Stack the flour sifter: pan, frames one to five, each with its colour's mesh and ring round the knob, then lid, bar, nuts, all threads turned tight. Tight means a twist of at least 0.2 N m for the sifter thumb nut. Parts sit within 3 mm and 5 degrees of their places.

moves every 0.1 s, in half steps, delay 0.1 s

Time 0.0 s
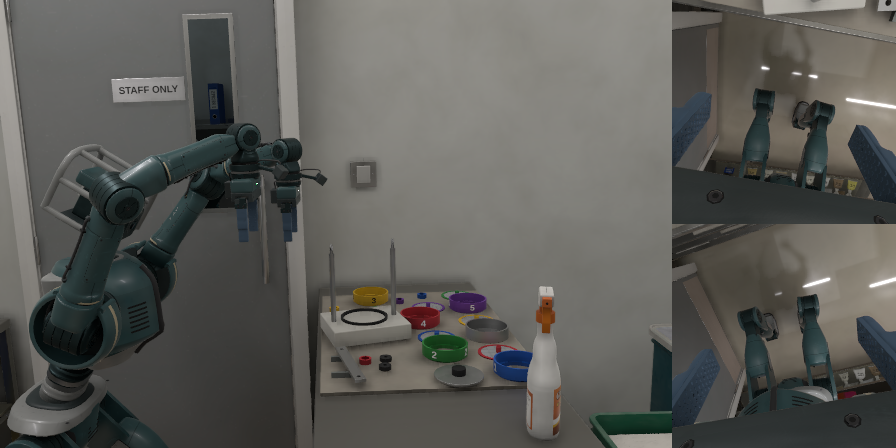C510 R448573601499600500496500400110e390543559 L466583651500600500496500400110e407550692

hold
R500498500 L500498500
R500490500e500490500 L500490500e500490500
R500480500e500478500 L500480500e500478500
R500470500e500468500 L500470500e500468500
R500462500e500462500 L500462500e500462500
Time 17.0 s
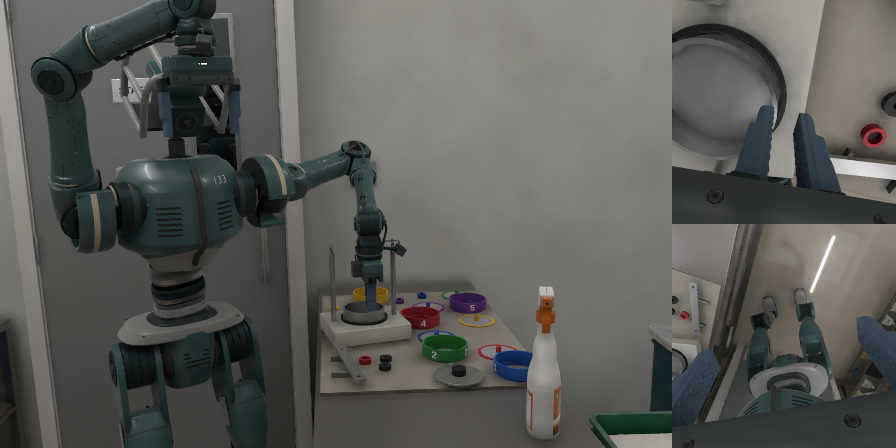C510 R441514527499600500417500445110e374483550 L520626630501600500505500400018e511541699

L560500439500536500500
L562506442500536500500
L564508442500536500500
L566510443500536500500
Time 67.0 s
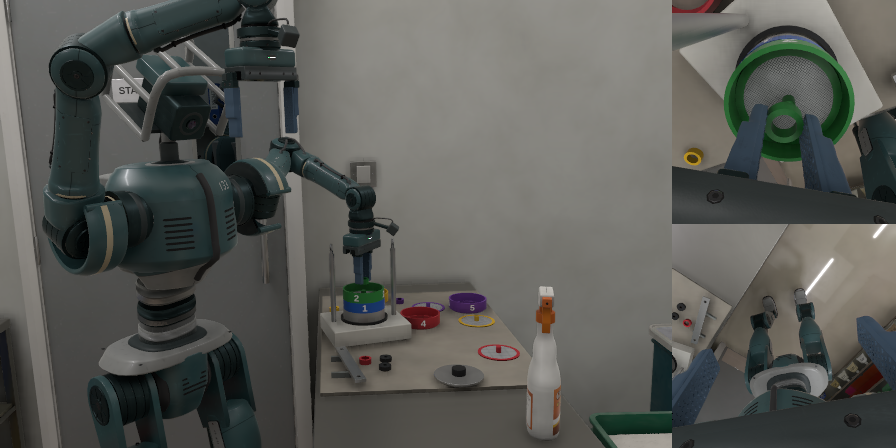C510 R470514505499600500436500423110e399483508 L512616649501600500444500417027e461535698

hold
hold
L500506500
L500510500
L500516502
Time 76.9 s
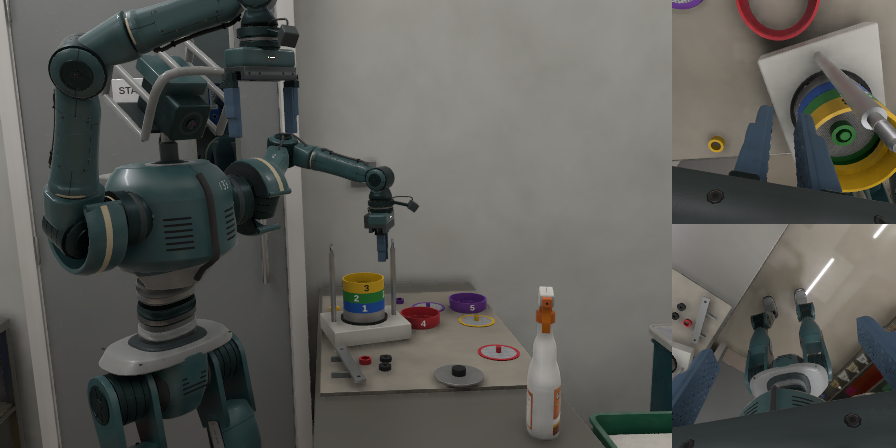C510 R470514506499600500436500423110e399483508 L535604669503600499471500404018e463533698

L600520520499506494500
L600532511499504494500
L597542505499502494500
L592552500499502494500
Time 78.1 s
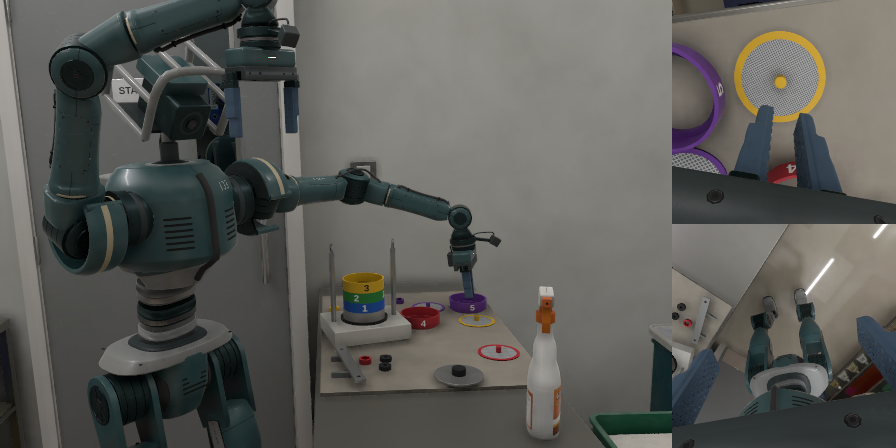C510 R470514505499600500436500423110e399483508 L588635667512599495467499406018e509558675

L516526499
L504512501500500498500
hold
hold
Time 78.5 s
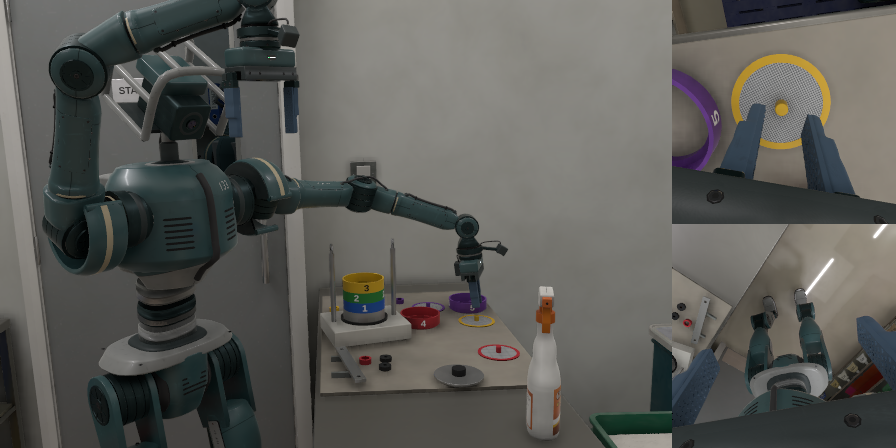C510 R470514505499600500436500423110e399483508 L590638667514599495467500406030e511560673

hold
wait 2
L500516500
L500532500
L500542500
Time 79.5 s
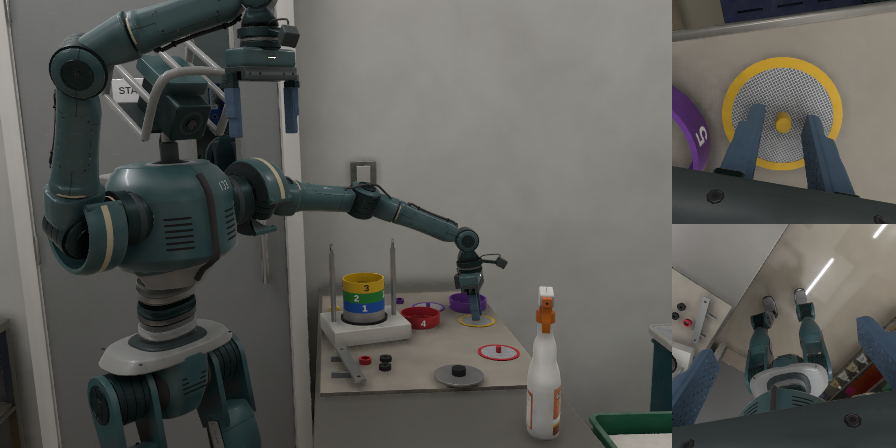C510 R470514505499600500436500423110e399483508 L590648668514599495467500406030e513565669

hold
L500500500
L500498500500500500478
hold
L500500500
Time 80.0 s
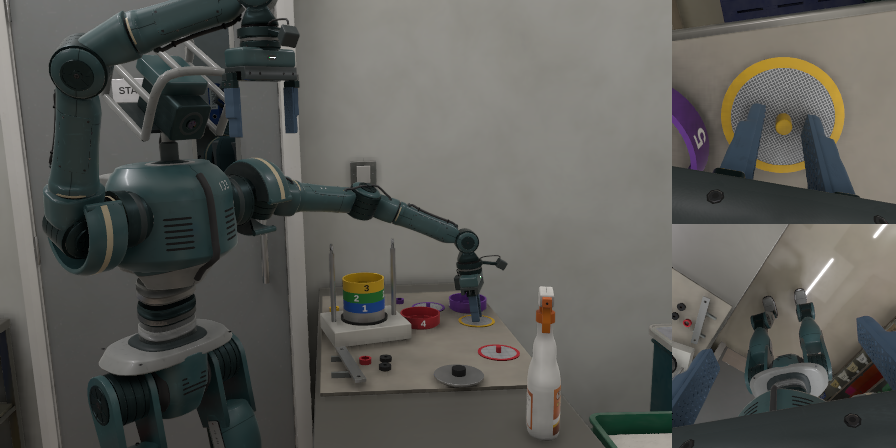C510 R470514505499600500436500423110e399483508 L590648667514599495467500406021e513565669

hold
hold
hold
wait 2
L498480500
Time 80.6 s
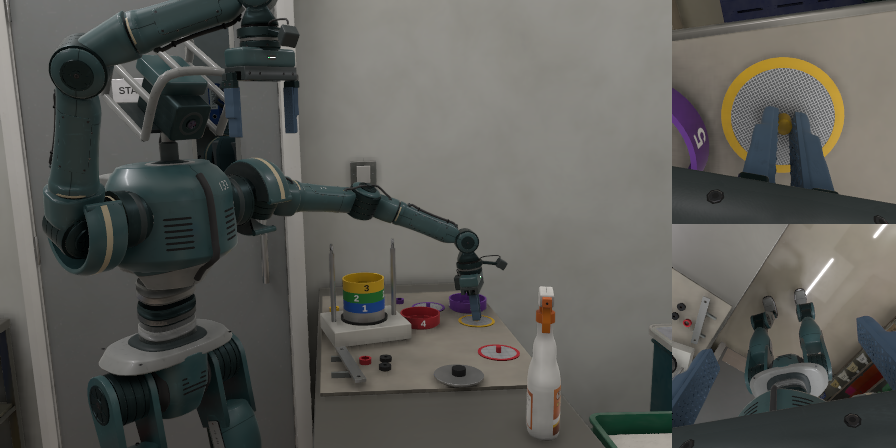C510 R470514505499600500436500423110e399483508 L590648667514599495467500406011e513565669

L490458498
L465438492
L439428487
L420428491
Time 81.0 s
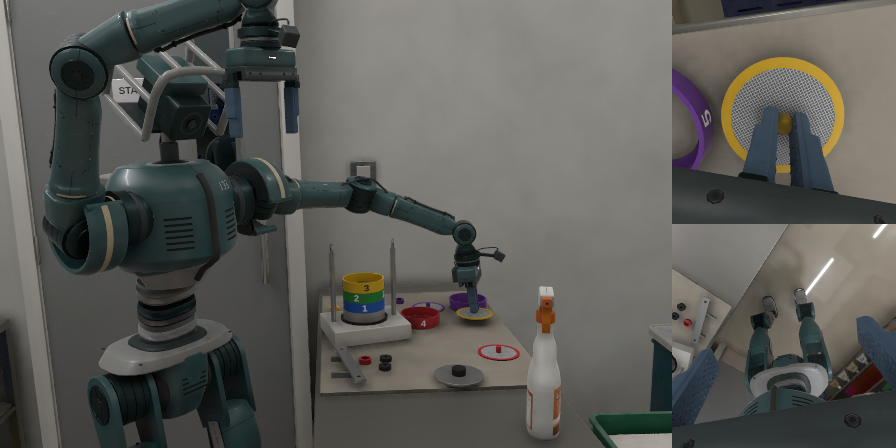C510 R470514505499600500436500423110e399483508 L585638666514599496467500406011e506555679

L413436497e425446563
L410442509e421452554
L410444519498502502500
L410446529
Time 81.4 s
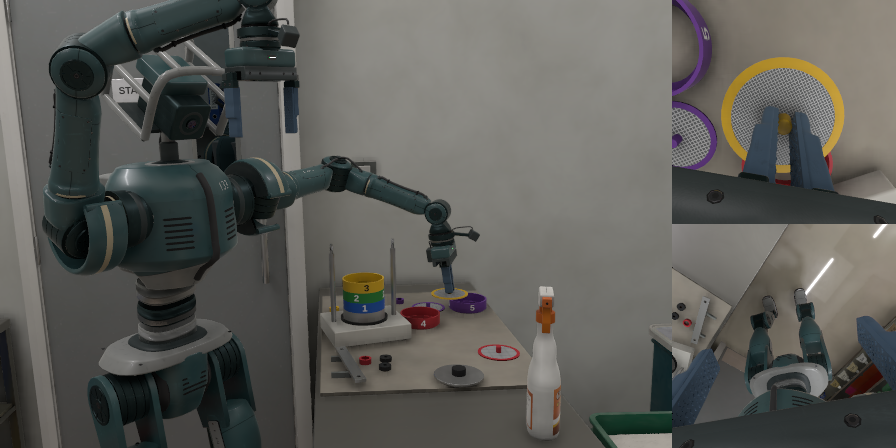C510 R470514505499600500436500423110e399483508 L564623668514599495466500406011e489544691

L408446529500502502500
L407450525
L404454520
L400456509
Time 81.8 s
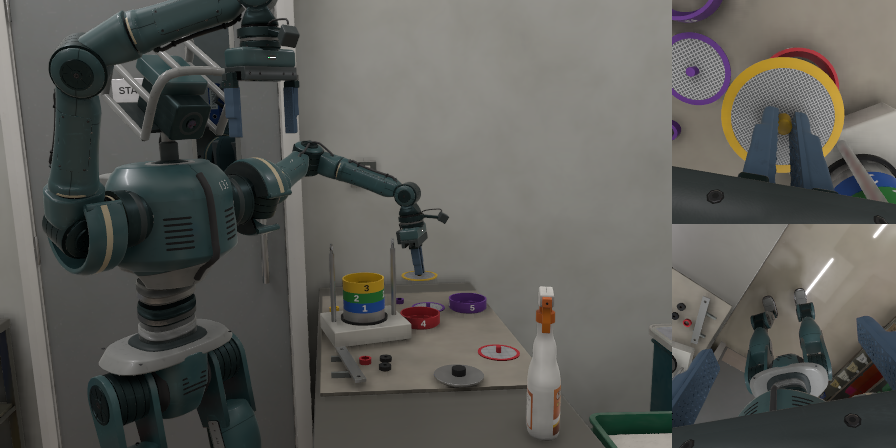C510 R470514505499600500436500423110e399483508 L544612673514599496466501406011e468534697

L400460497500502502500
L402466479500504502500
L406472461500504500500e415480494
L422484436498506500500
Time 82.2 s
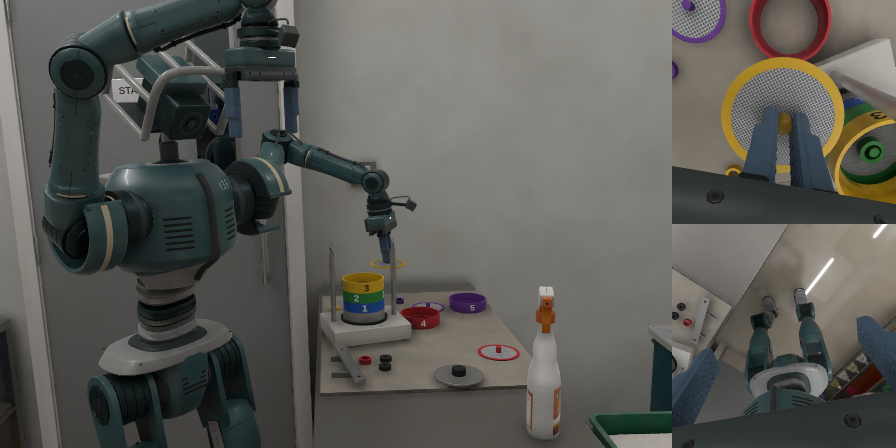C510 R470514505499600500436500423110e399483508 L523605669514599496464501407011e448527697

L438496417498506502500
L461508416500506502500
L475518425500506502500
L488520450
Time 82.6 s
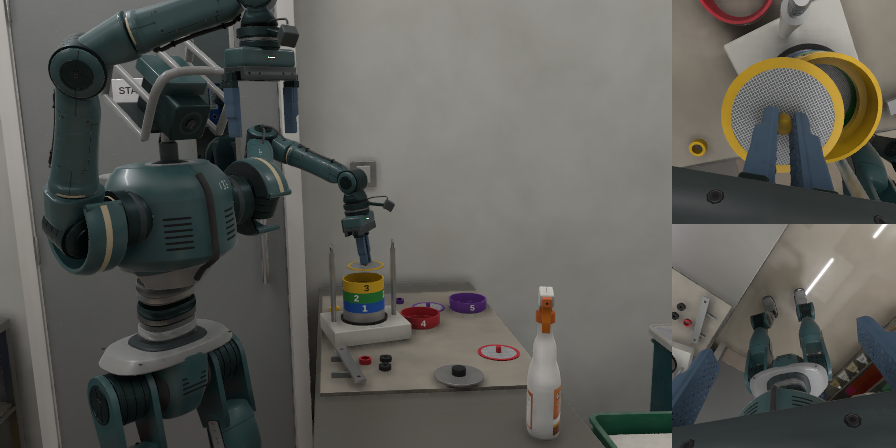C510 R470514505499600500436500423110e399483508 L513606652513599495460501409011e449525696

L495516476
L498510491500502500500
hold
hold
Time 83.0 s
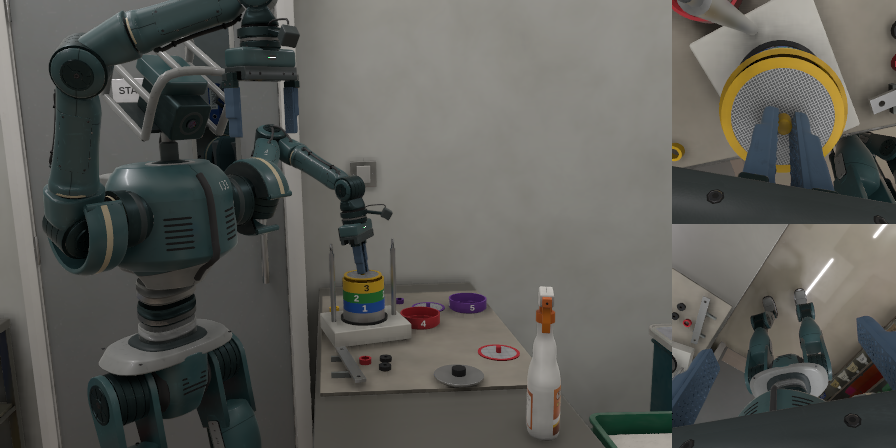C510 R470514506499600500436500423110e399483508 L512608649513599495459500409011e452525696

hold
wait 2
L502500500
hold
hold
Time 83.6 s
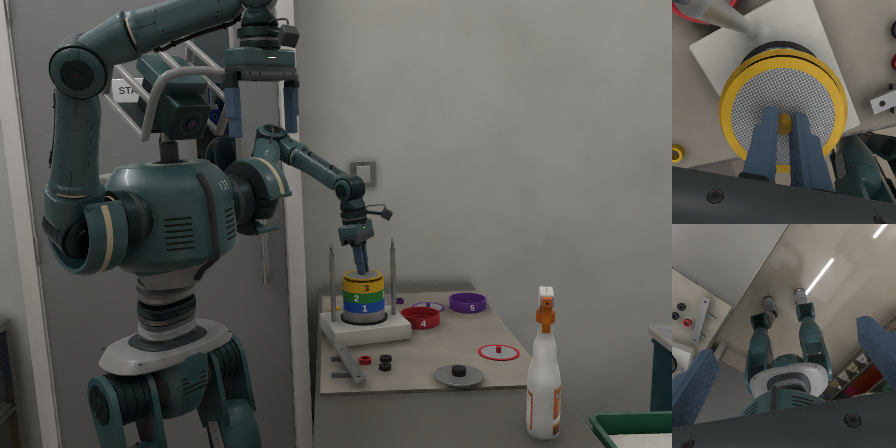C510 R470514505499600500436500423110e399483508 L513608649513599494458500409011e452525696

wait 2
L500502500
L500506500
L500508500
L500508500
L500510500
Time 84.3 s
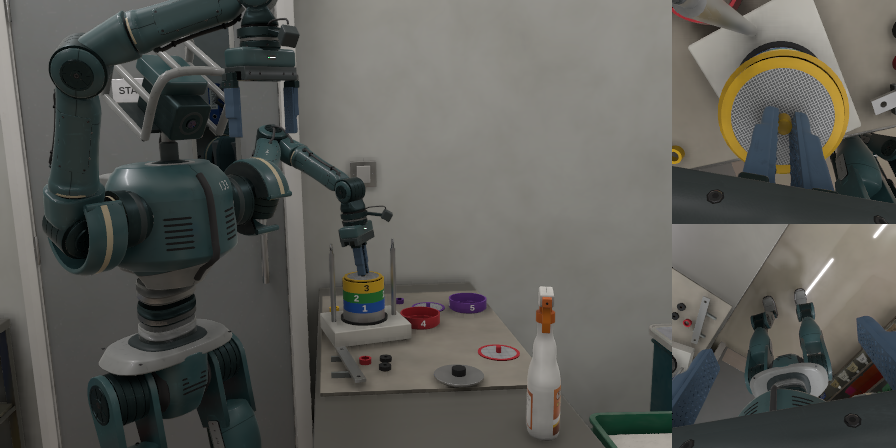C510 R470514505499600500436500423110e399483508 L513610649513599494458500409011e452526696

L500518500
L500524500e509510504
L500522502
L500518502
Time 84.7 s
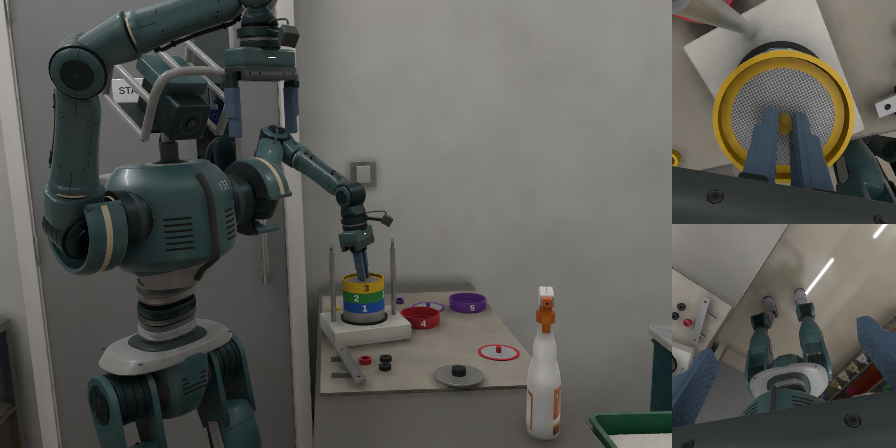C510 R470514505499600500436500423110e399483508 L513614649513599494458500409011e454527697

L500510500
L500504500
L500502500
hold
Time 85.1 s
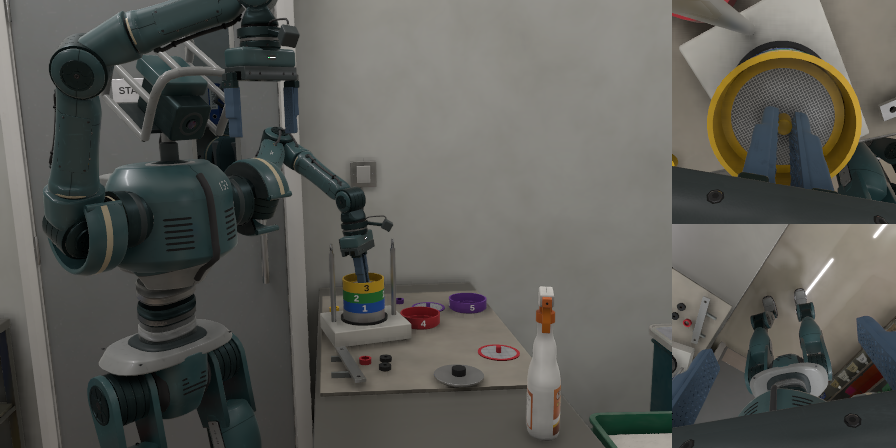C510 R470514505499600500436500423110e399483508 L513616649513599494458500409011e455527697

hold
L500502500500500500514
hold
L500500500
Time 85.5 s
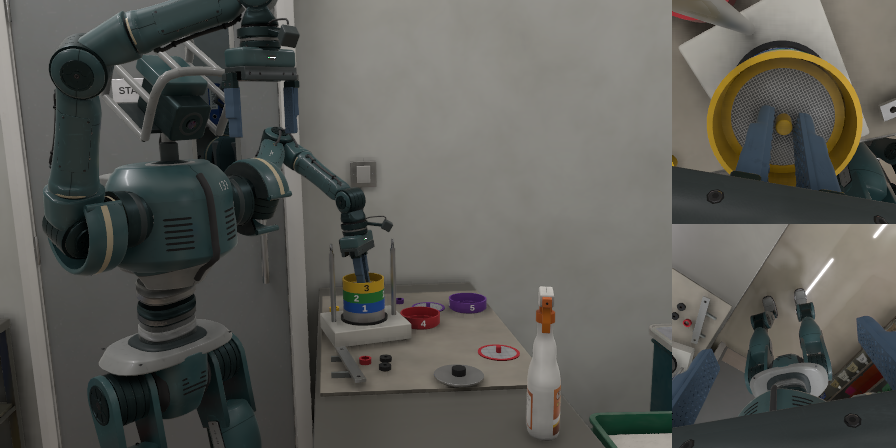C510 R470514505499600500436500423110e399483508 L513616649513599494458500409025e455527697

hold
hold
hold
L500480502
L502462509
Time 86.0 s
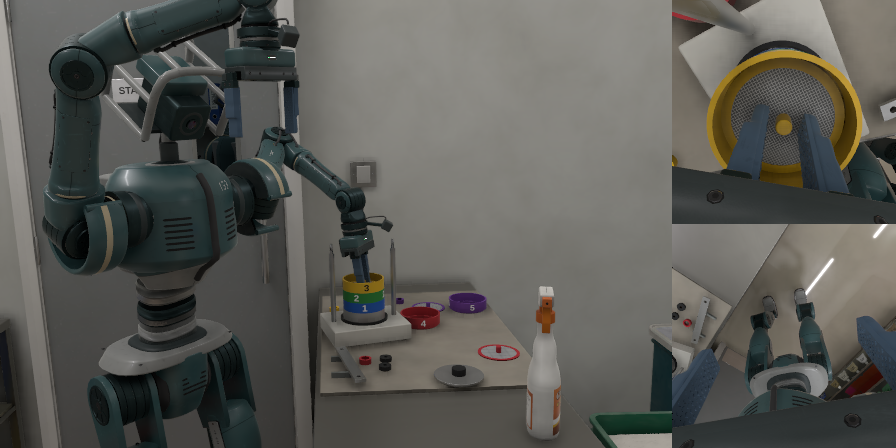C510 R470514506499600500436500423110e399483508 L513613649513599494458500409025e454527696

L513454534502498502500
L523458564503498507500e474496498
L521478584504498509500e480500500
L515500593504498511500e490502500
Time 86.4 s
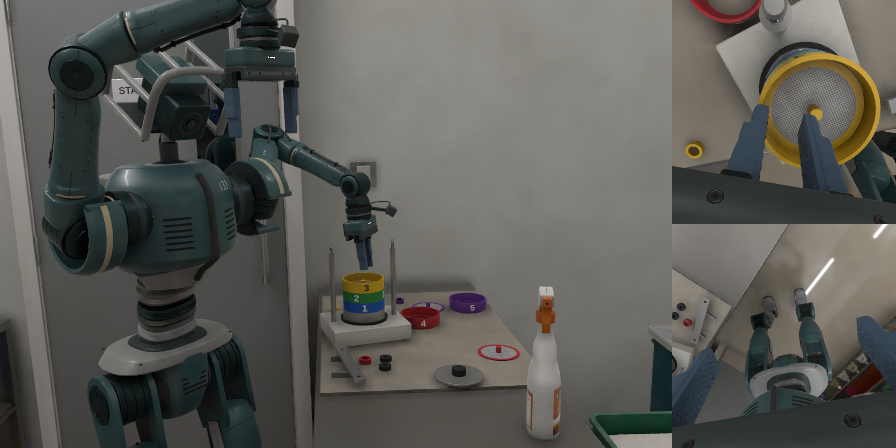C510 R470514505499600500436500423110e399483508 L516606661509599496460500409025e449526696

L501526590506496511500
L486546583506496511500
L472562572506496511500
L464568560506498511500
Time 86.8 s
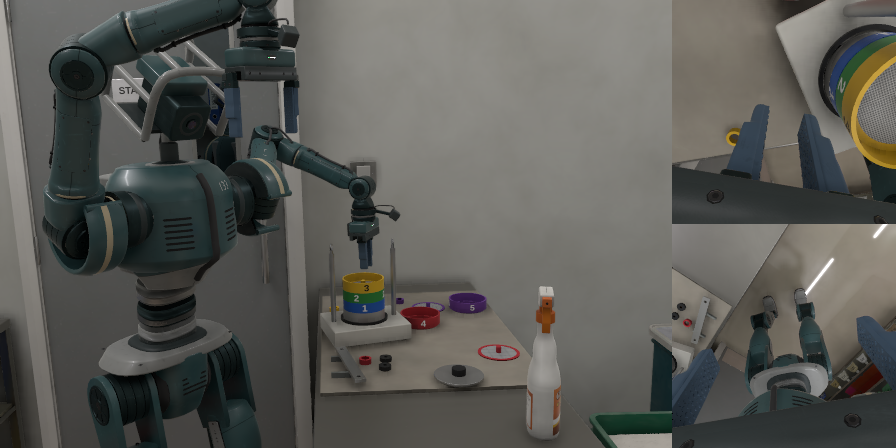C510 R470514505499600500436500423110e399483508 L513617680499600500462500407025e449526696

L458570552506500511500
L450570551506500510500
L442560551504502509500e491512504
L439548552504504509518e485510503
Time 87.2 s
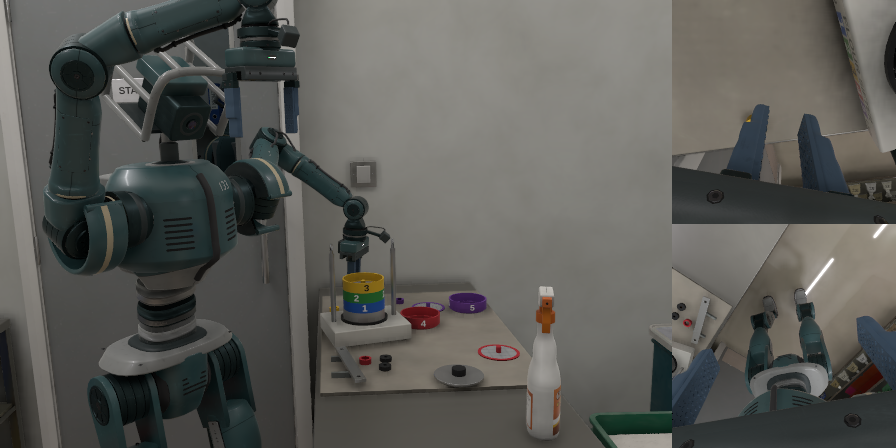C510 R470514505499600500436500423110e399483508 L503630690492600503462500408025e449528697

L440540550505504507500e492498498
L448534542503504507500e505484495
L467524528e511488496
L485518513502502502500e508498500
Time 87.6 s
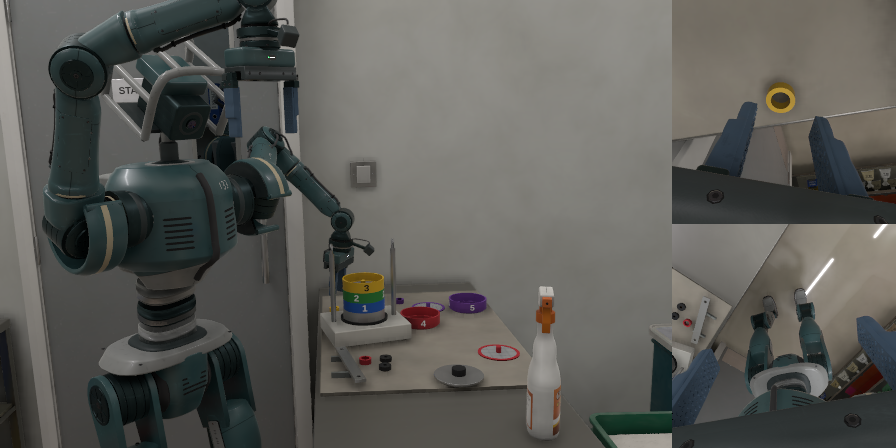C510 R470514505499600500436500423110e399483508 L492637699488599505459500409043e449527697

hold
hold
L500500500
hold
L500504500
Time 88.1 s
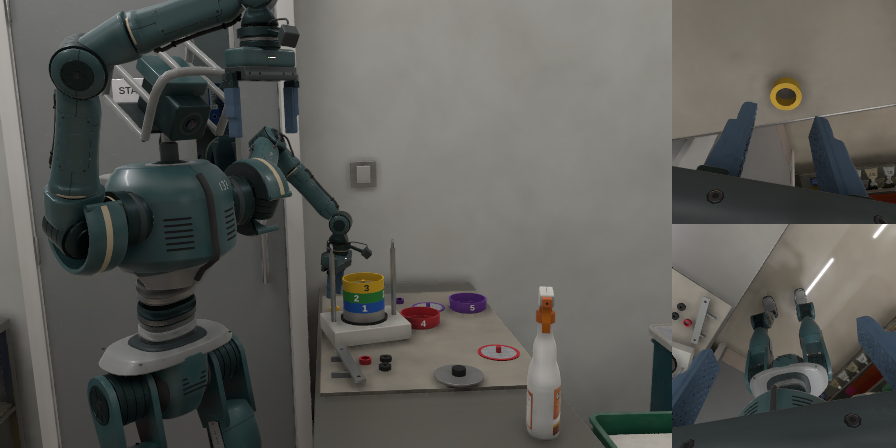C510 R470514505499600500436500423110e399483508 L492639700488599506459500409043e449527697

L500516500
L500532500
L500540500
L500542500
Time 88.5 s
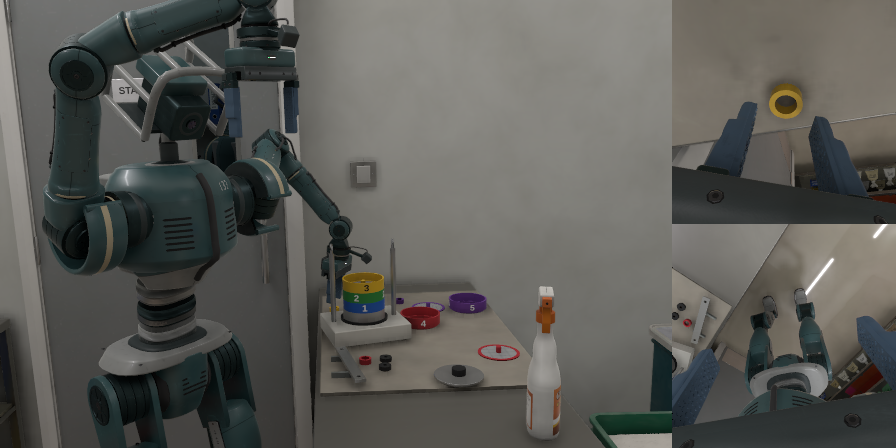C510 R470514505499600500436500423110e399483508 L492644700488599505459500409043e453530698

L500530500
L500518500
hold
L500502500
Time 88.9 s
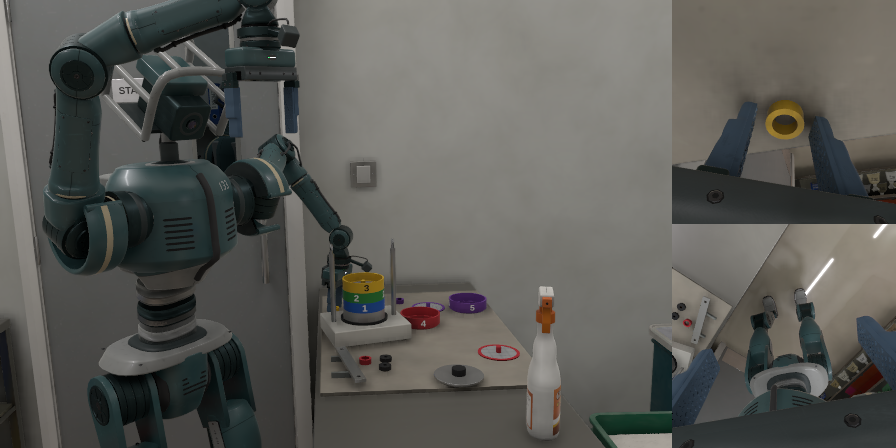C510 R470514505499600500436500423110e399483508 L492649700488599505459500409043e455533698

L500500500500500500481
hold
hold
hold
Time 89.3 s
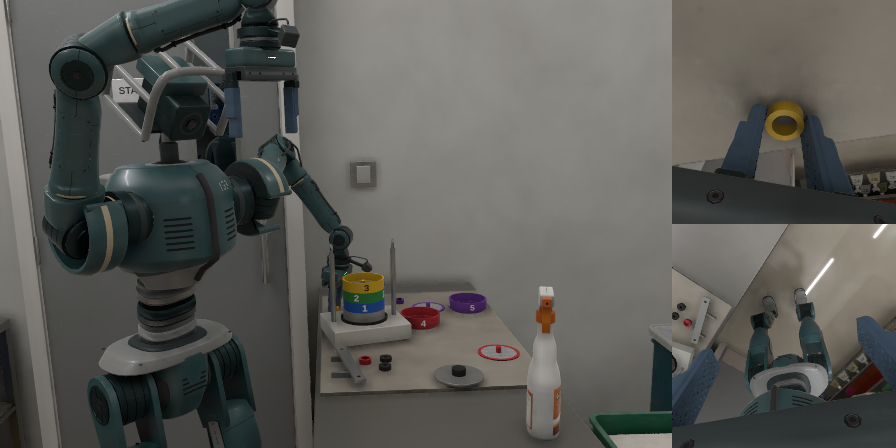C510 R470514505499600500436500423110e399483508 L492649700488599505459500409028e455533698

hold
hold
L500482498
L505462495
L521444478
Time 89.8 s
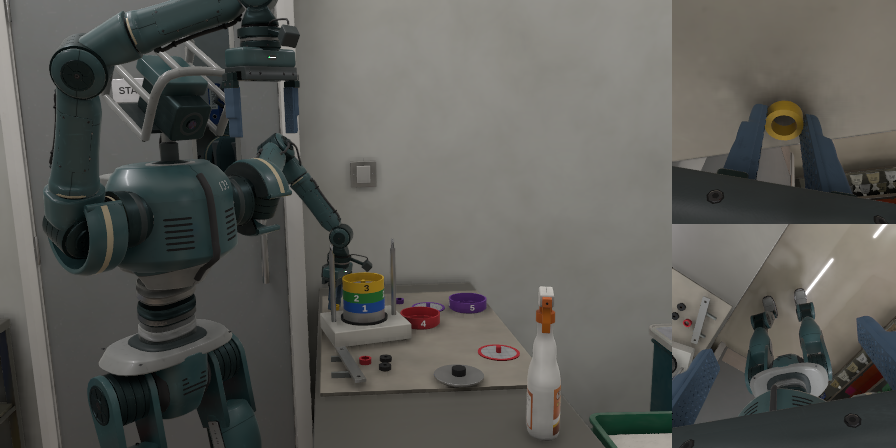C510 R470514506499600500436500423110e399483508 L493644699488599506459500409028e454531698

L537436461e493476492
L544432446e497478493
L539432441e500478492
L527428442e494474490
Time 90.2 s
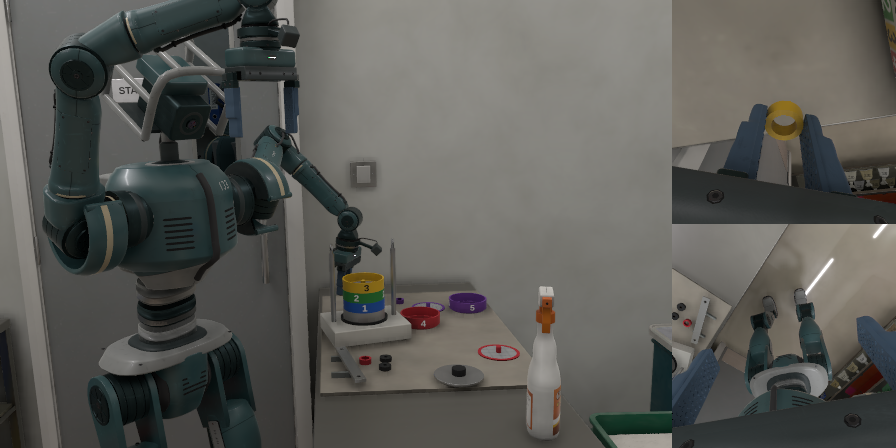C510 R470514505499600500436500423110e399483508 L501629687488599506459500409028e453525696

L518424445e486474489
L514422446e484474488
L513424441e488478489
L518432434
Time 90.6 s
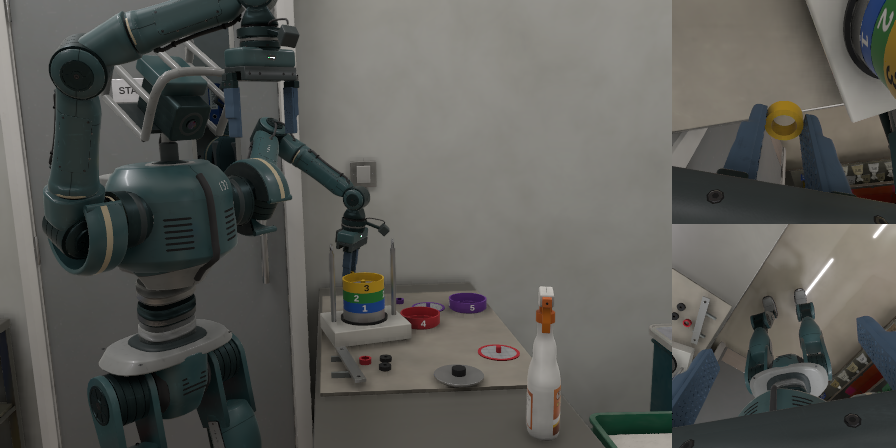C510 R470514505499600500436500423110e399483508 L504612675488599506459501409028e450520693

L524446427
L526466418
L527486412
L524504417
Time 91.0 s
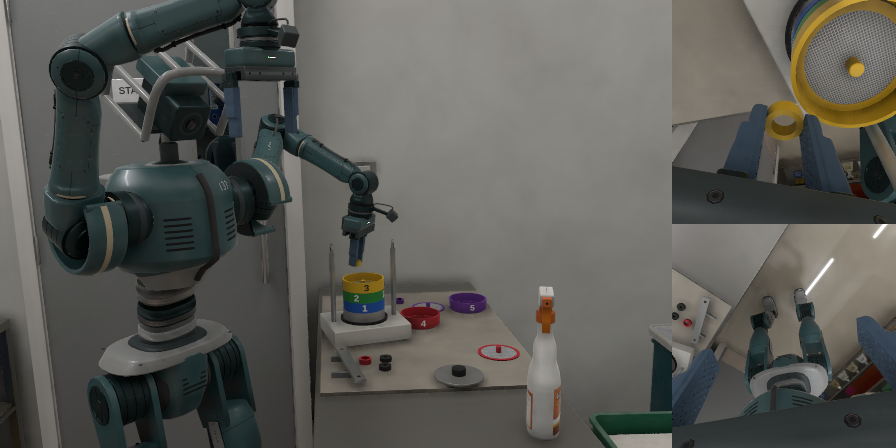C510 R470514505499600500436500423110e399483508 L510606658488599506458500409028e459519693

L519514430
L512518454
L505516479
L501508494
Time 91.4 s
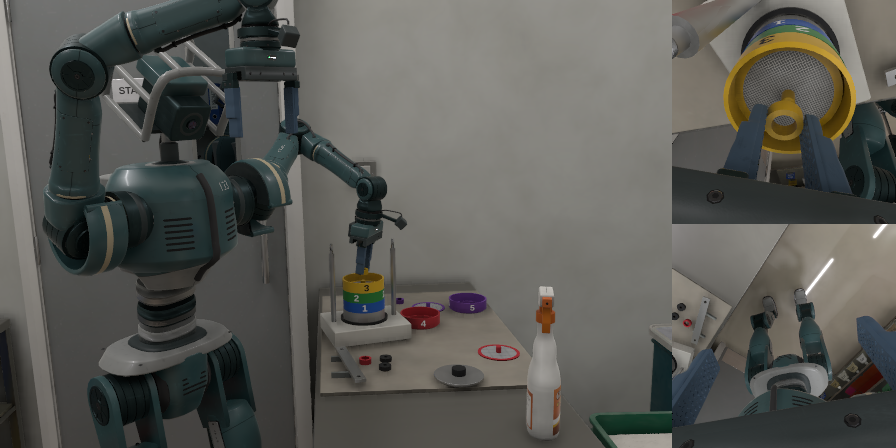C510 R470514505499600500436500423110e399483508 L512609649488599506459500409028e469522692

hold
hold
L500506500
L500512500
L500516500
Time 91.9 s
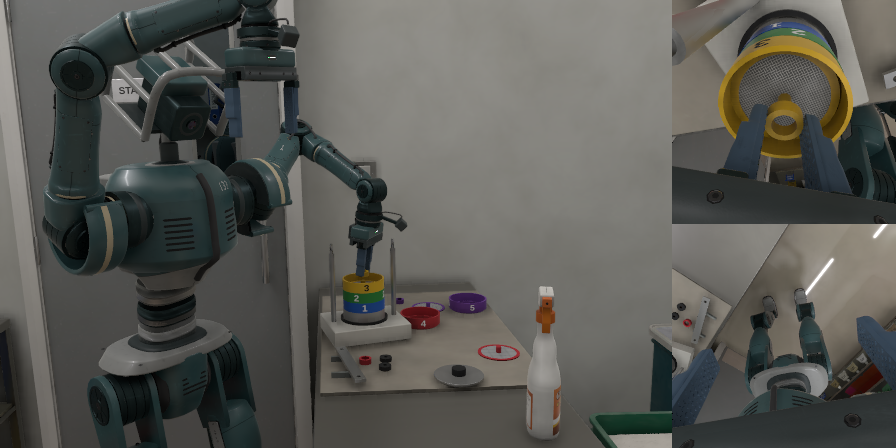C510 R470514505499600500436500423110e399484508 L512610649488599506459500409028e470522692

L502520500
L500522500
L500520500
L500514500
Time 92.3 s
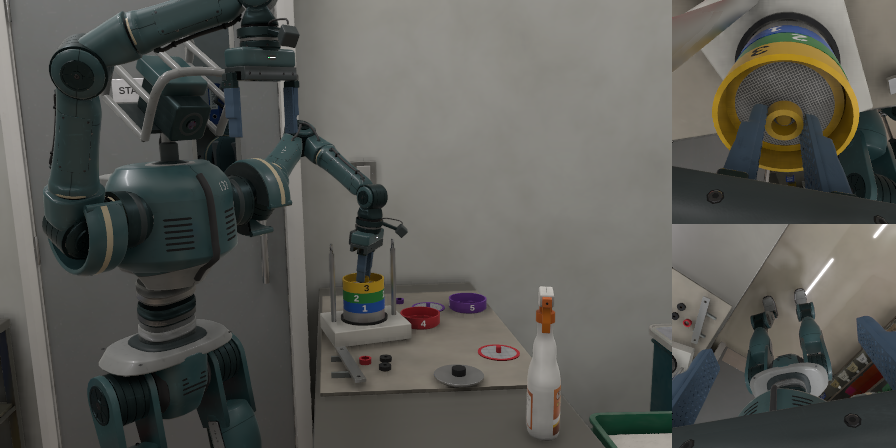C510 R470514505499600500436500423110e399484508 L512614649488599506459500409028e472523692

L500508500500500500514
L500504500
hold
hold
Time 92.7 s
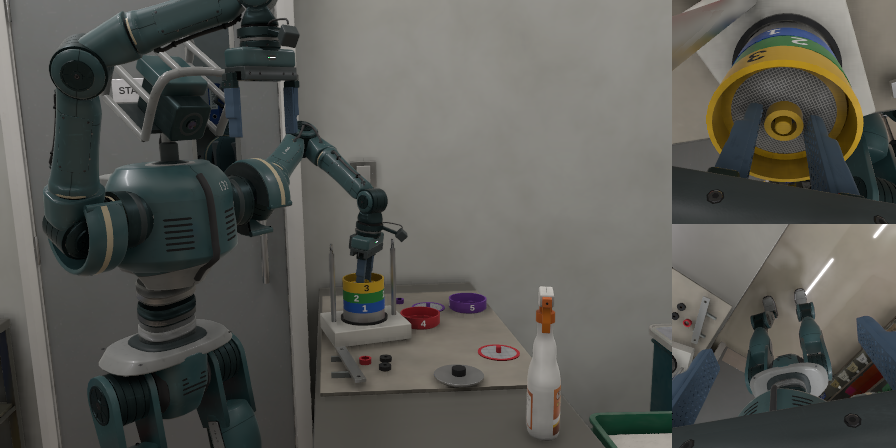C510 R470514505499600500436500423110e399484508 L512616649488599506459500409042e473524692

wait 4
L498500500
hold
hold
hold
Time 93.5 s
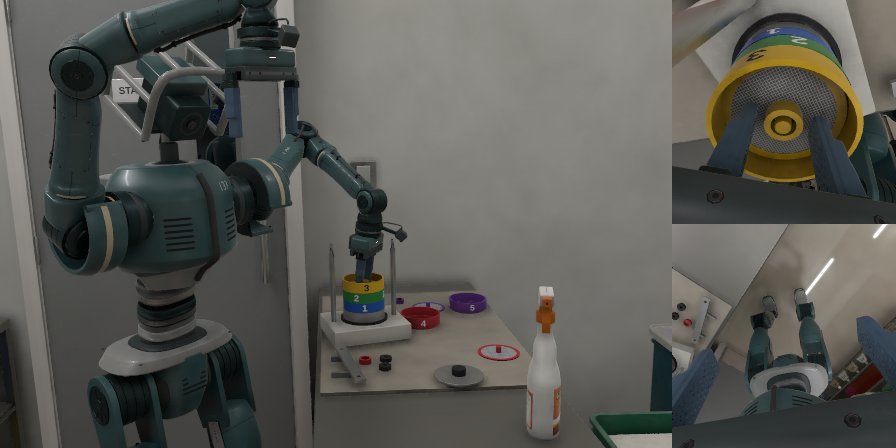C510 R470514505499600500436500423110e399484508 L512616649488599506459500409042e473524692

L500480498
L502458500e476496507
L519444525500498498500
L538444551499498496481
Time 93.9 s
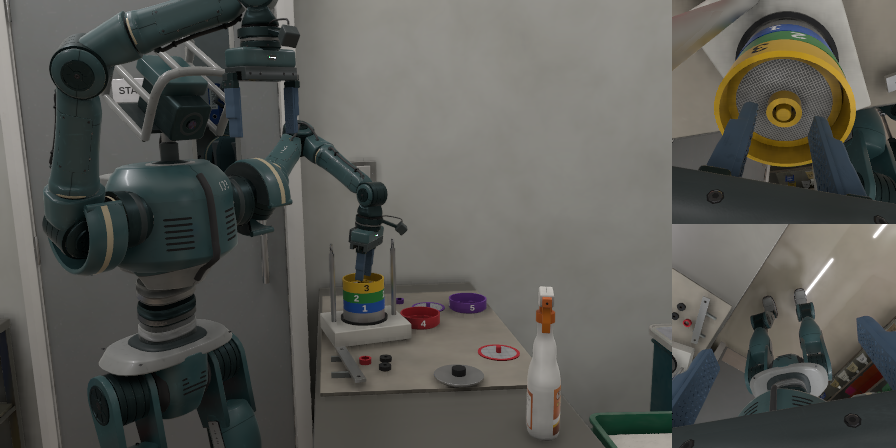C510 R470514505499600500436500423110e399483508 L515607653489599505459500409042e469523693

L555460569499496496500
L564480573497496495500
L570498573497494495500
L571514569499494494500
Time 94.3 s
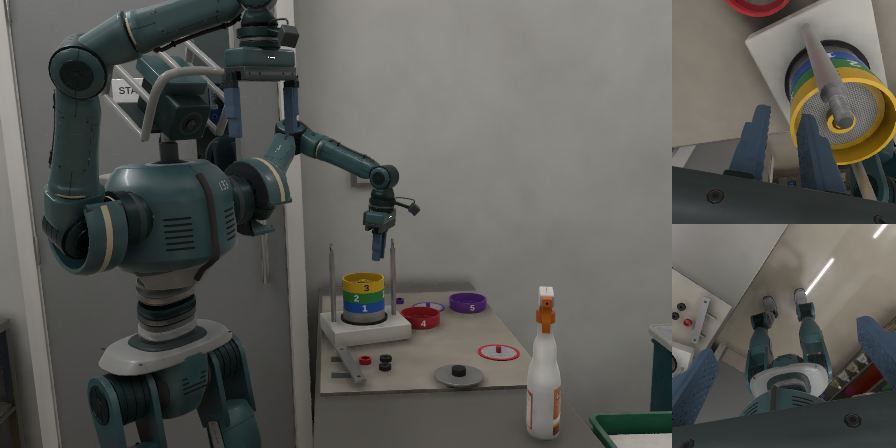C510 R470514505499600500436500423110e399483508 L528603668492600503463499407023e467523693

L570536554499494494500
L569558540499496494500
L564574526499496494500
L560582517499498494500
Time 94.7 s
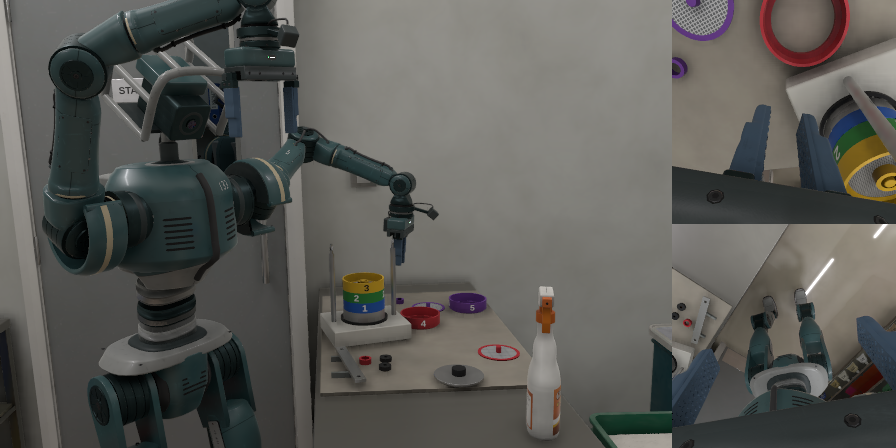C510 R470514505499600500436500423110e399483508 L541614676495600501466500406023e477530693

L557584512499498494500
L555584510499498494500
L545580508499498494500
L533572507
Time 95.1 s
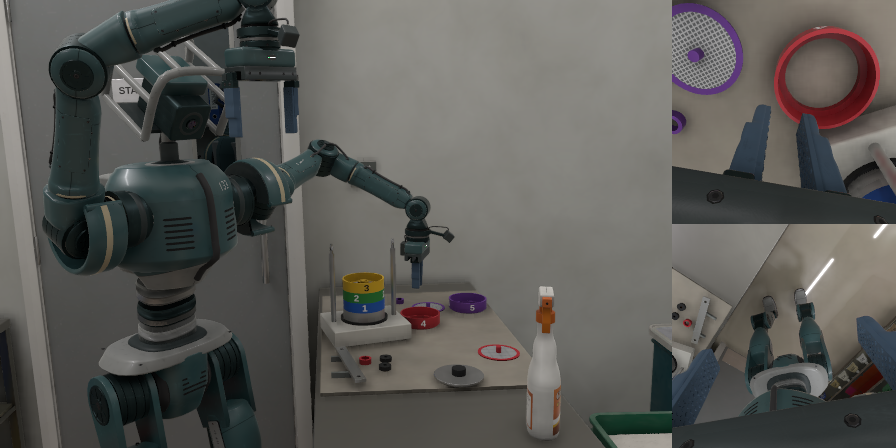C510 R470514505499600500436500423110e399483508 L552631678499600500467500406023e489539690

L520550504
L508528502
L500512500500500498500
hold
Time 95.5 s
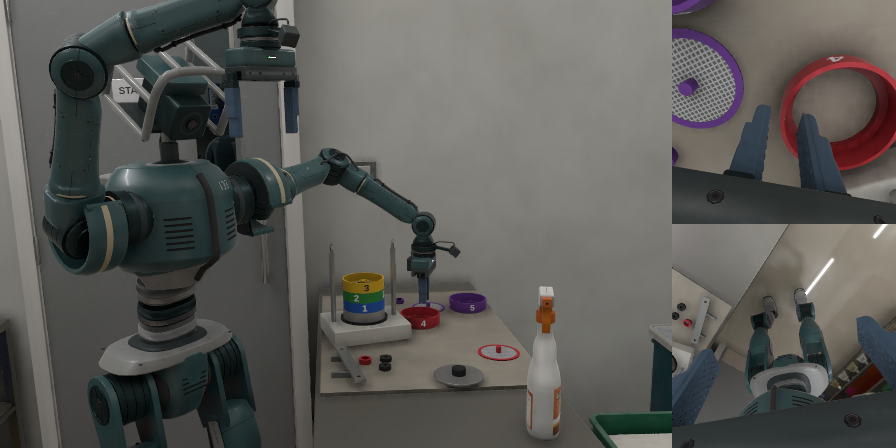C510 R470514505499600500436500423110e399483508 L555639679500600500467500406023e493543689

L500500500
hold
L500502498
L500514498
L500526500
